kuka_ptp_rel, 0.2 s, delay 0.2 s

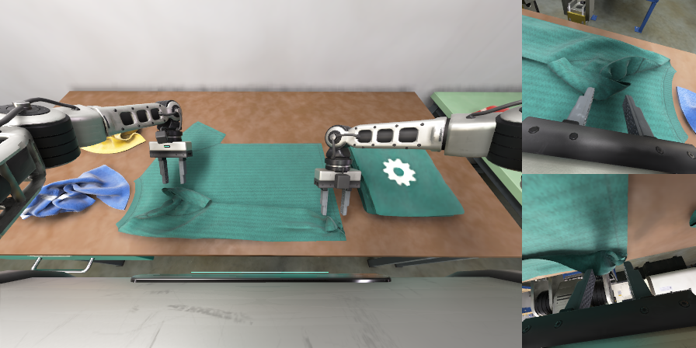R joints 74 39 -113 86 -67 89 -137, 288 -211 854, -73 0 -69, 0 -100 0, 46. L joints 71 29 -105 49 -71 105 -161, 391 278 855, -73 0 -68, 1 100 0, 46. Torso joints 481. Base. Head 0 58. Camera 109 0 1339, 53 0 -85, 0 -100 0

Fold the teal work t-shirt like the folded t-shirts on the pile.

R: PTP_REL {A1 4.40, A2 2.06, A3 0.99, A4 4.23, A5 -2.75, A6 -1.26, A7 2.55}
L: PTP_REL {A1 3.68, A2 3.64, A3 1.11, A4 6.76, A5 -2.03, A6 -3.14, A7 2.98}
SET_torso({t1 -1.6})
